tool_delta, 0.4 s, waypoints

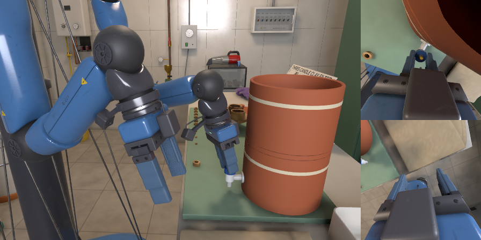R -20 234 359, 32 94 -12, -28 -3 -96, 75. L 126 332 578, 27 96 -2, 28 -10 -96, 29. Base. Camera 1223, 0 33 94, 100 1 0

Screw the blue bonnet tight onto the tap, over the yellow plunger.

R500500500 L500501500500500593494 B500500500
